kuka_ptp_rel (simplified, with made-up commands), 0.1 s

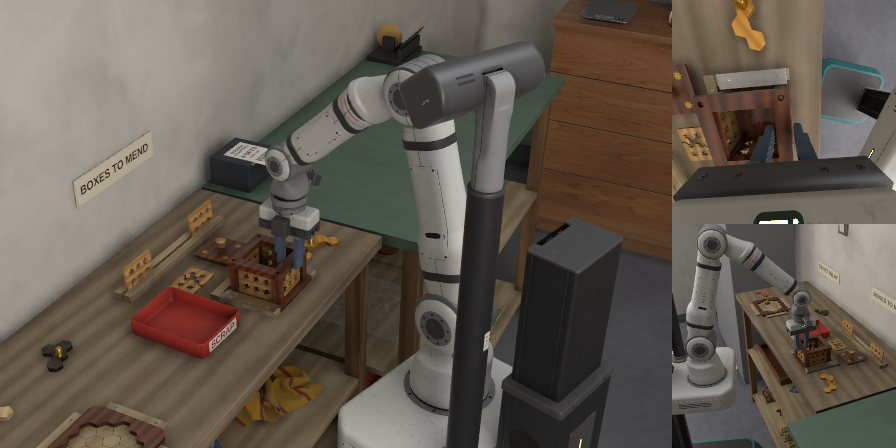R joints -2 9 124 0 46 75, 456 12 82, 1 0 -100, -96 -29 -1, 27. Torso joints 432. Base. Camera -743 1175 1167, 58 -63 -51, -73 -68 1

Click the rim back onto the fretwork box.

GRIP(40.1)
